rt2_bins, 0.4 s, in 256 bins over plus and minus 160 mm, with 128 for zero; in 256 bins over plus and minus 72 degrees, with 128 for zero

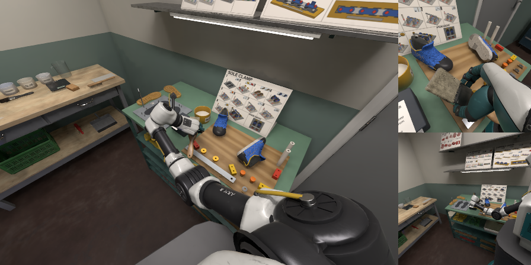R 557 -294 132, 33 -27 -91, -63 -78 0, 45, tips 15 16 125, 24 75 125, 6 76 125, -10 43 56, -22 42 51. Base. Head -30 45. Camera 66 -43 670, 61 -35 -71, -50 -87 0

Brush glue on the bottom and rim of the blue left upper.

0 129 128 127 128 128 128 175 128 128 128 128 128 128 128 128 128 128 128 128 128 128 128 177 147 127 128 128
